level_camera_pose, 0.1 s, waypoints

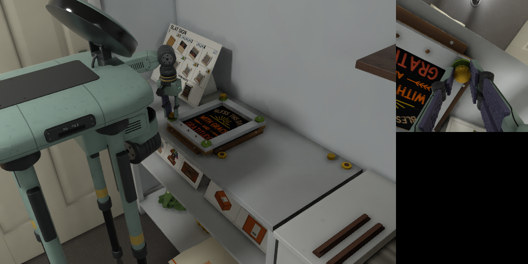R -144 781 1343, 0 100 0, -90 0 44, 25. Base. Camera 848, -3 55 84, 100 5 0
R464695586500600500410500544025 B500500500

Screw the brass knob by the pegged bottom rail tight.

R464695586500600500442500581017
